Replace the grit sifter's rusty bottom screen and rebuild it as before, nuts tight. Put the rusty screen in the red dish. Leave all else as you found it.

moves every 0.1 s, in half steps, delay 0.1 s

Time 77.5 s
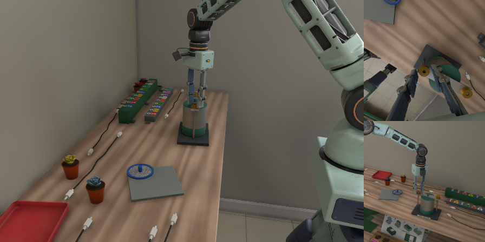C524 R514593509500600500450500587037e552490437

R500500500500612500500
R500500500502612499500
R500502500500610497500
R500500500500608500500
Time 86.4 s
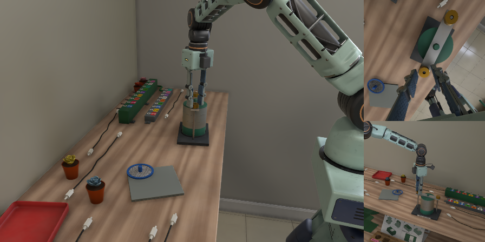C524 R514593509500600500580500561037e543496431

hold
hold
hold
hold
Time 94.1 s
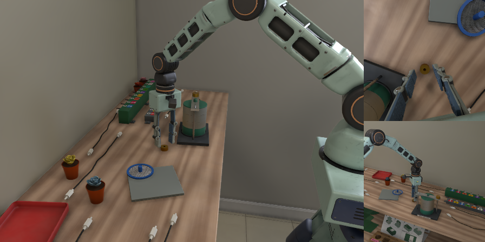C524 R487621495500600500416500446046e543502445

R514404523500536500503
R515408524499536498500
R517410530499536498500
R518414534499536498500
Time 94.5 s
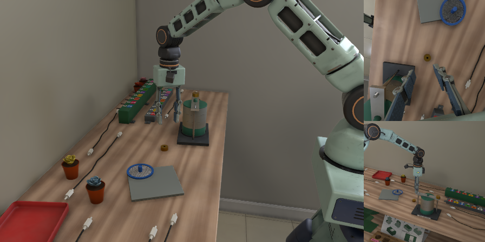C524 R490601500500600500404500472049e548495442

R525428542500536500500
R529446554500536500500
R538470567499536498500
R545486579499536498500
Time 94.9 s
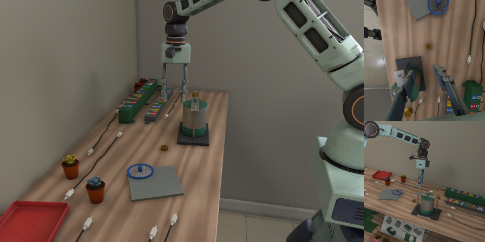C524 R496586510500600500400500499049e551494446

R548496582500534500500
R548498585502536499500
R548500585502536499500
R549500584500534500500
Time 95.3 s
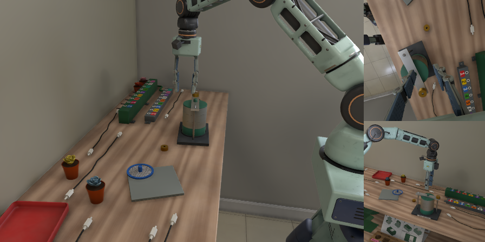C524 R507585528501600500403501526049e552500456

R546500576501530502500
R534500560501524502500
R520500533502514499500
R507500512502506499500
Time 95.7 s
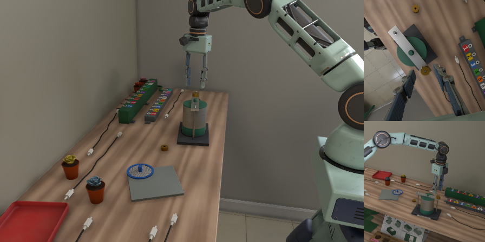C524 R516585543500600500411500545049e554506465

hold
hold
R499518498
R499536498
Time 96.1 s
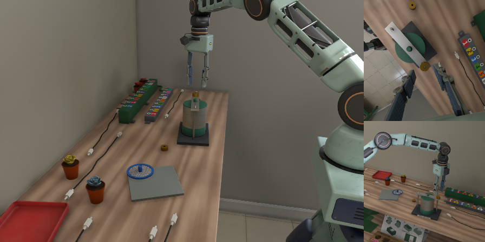C524 R516585544500600500411500547049e554506465

R499544498
R500538500500506500488
R500522500500542500500
R500508500500580500500
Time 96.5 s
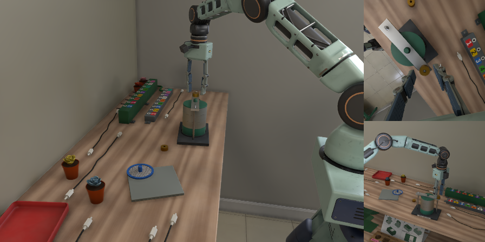C524 R516594543500600500414500551045e552508465

R500500500500596500500
R500500500500600500500
R500500500500602500500
R500500500500602500500
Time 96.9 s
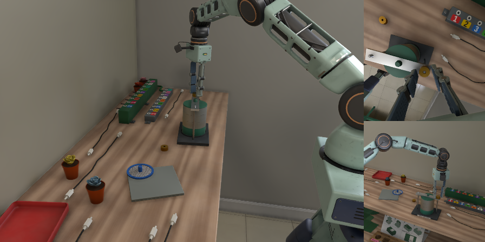C524 R516594543500600500470500595037e549509463

R500500500500600500500
R500500500499600498500
R500500500499600498500e479518491
R500500500500594500500
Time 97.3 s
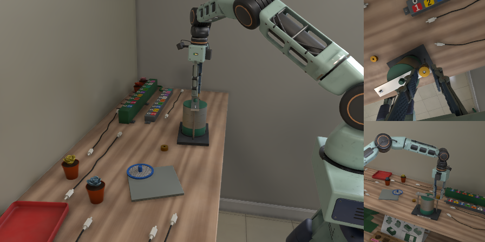C524 R516594543500600500544500590037e546512462

R500500500500558500500
R501500502500520500500
hold
R500500500500500500481
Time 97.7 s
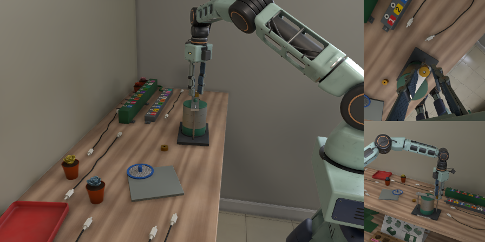C524 R516594543500600500573500569037e544513461

hold
hold
hold
hold
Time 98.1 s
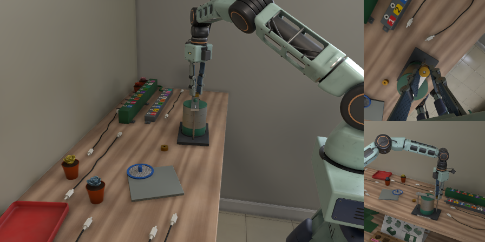C524 R516594543500600500573500569027e544513461

hold
hold
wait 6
R500500500500454500500
R500500500500410500500
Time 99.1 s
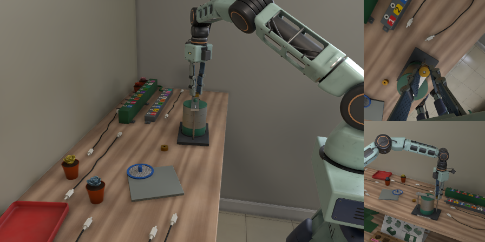C524 R516594543500600500570500571026e545513461

R500500500500394500500
R500500500501394502500
R500500500501394502500
R500500500501394502500
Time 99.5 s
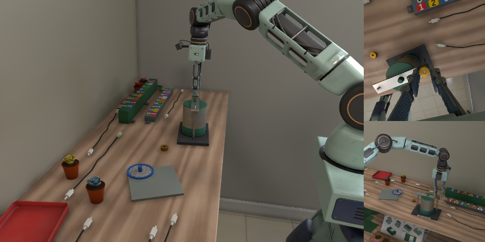C524 R516594543500600500498500600026e548510463

R500500500501394502500
R500500500501394502500
R500500500501392502500
R500500500501392502500
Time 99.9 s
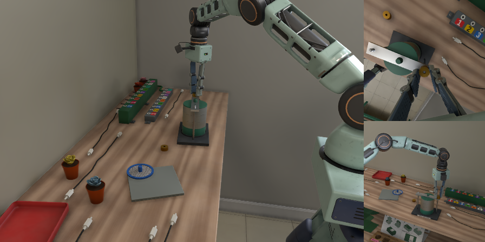C524 R516594543500600500427500568026e552508465

R500500500498394501500
R502500499498396501500
R502500499500394503500
R502500499500392503500
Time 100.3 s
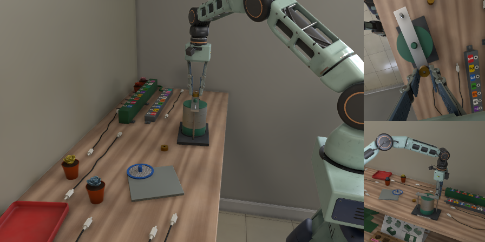C524 R516594543500600500400500495026e556506467

R502500499498392501500e512498508
R502500499500392500500
R502500499500392500500
R502500499498394501500
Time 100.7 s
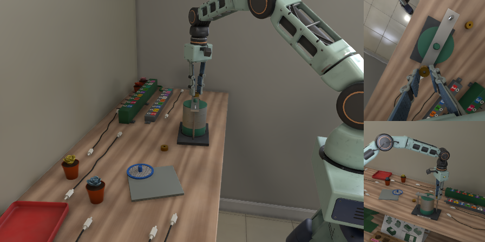C524 R516594543500600501435501424026e559505469

R502500499498394501500
R502500499500392500500
R502500499500394500500
R502500499498394501500
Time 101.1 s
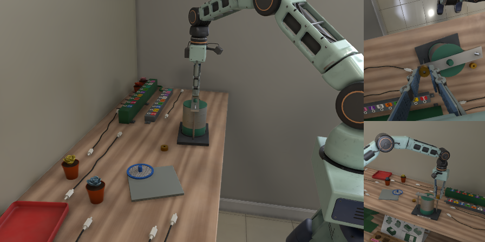C524 R516594543500600501508501400026e563504472

R502500499498392501500
R502500499500392500500
R502500499500394500500
R502498499500396500500
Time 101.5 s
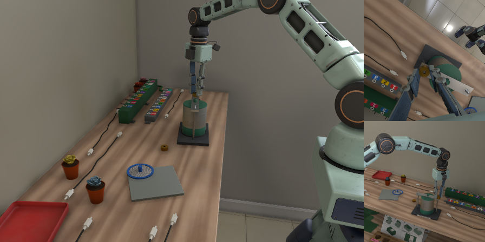C524 R516594543500600500578500437026e567505474

R502498499498392501500
R502498499498394501500
R500498497500394503500
R500498497500400503500
